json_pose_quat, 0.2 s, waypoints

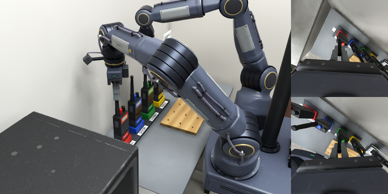R 490 -37 248, 0 0 -100, 60 -80 0, 10. L 489 191 247, 0 0 -100, 50 -87 0, 10. Base. Camera 17 915 763, 38 -77 -52, -89 -45 1
{"right": {"position": [0.490, -0.037, 0.248], "rotation": [0.001, -0.948, -0.317, 0.000], "gripper": 0.010}, "left": {"position": [0.489, 0.191, 0.247], "rotation": [0.002, 0.966, 0.258, -0.002], "gripper": 0.010}, "base": [0.000, 0.000, 0.000]}

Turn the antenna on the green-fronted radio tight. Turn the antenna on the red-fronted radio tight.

{"right": {"position": [0.490, -0.038, 0.247], "rotation": [0.001, -0.964, -0.265, 0.001], "gripper": 0.000}, "left": {"rotation": [0.000, 0.978, 0.207, 0.001], "gripper": 0.000}}
